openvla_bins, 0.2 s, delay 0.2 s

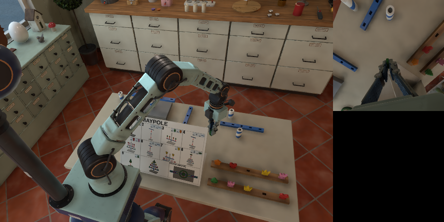R 233 99 1179, 5 70 71, 56 57 -60, 7. Base. Camera 1065, -8 -69 -72

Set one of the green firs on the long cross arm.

101 116 137 126 107 105 0 128 128 128
